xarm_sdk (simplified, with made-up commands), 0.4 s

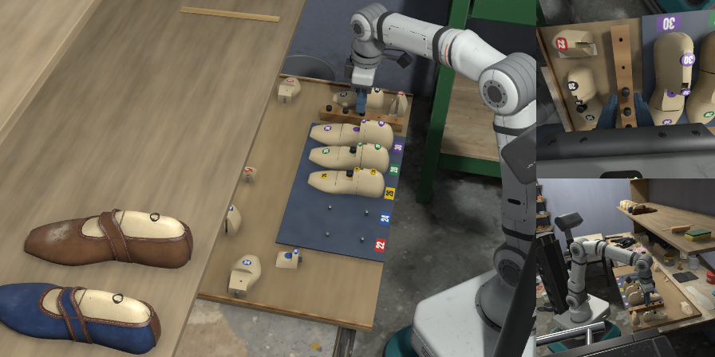R 562 110 72, 0 0 -100, -76 64 0, 24. Base. Camera -676 995 1293, 64 -33 -70, -46 -89 0
arm.set_servo_cartesian([561.8, 109.8, 72.2, 179.8, 0.2, -130.1])
arm.set_gripper_position(186)
base.move(0.0, 0.0, 0.0)

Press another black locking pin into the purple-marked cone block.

arm.set_servo_cartesian([562.0, 109.8, 55.8, 179.8, 0.2, -130.1])
